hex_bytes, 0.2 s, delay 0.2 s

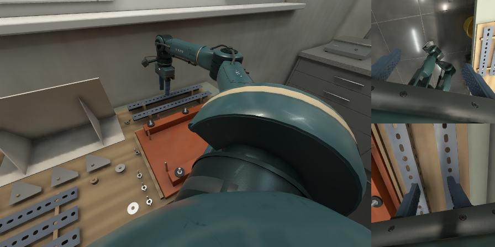R -106 368 640, -9 99 -7, -54 1 84, 49. L -399 192 -275, -1 100 1, -15 -1 99, 110. Base. Head -60 43. Camera 481, 0 68 73, 100 0 0

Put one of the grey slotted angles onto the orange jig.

7AD85288280D7AB8168DC800800800800800800000800800800800800
